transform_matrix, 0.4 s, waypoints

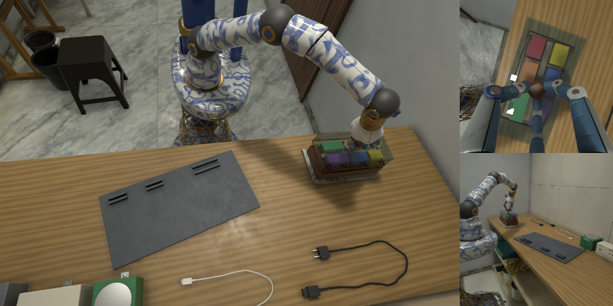R 469 489 943, -12 33 -93, 96 -18 -19, 24, tips 0 -19 146, 16 12 147, -17 12 146. Base. Camera 841 -46 1610, -49 12 -87, 14 99 6
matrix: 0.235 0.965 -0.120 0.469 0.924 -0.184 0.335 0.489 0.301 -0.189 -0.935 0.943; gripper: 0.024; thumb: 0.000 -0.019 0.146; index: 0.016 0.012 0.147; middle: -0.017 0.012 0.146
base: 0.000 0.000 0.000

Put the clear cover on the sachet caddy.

matrix: 0.206 0.972 -0.114 0.469 0.928 -0.157 0.338 0.489 0.311 -0.175 -0.934 0.945; gripper: 0.009; thumb: 0.000 -0.007 0.140; index: 0.000 0.004 0.139; middle: 0.000 0.002 0.137
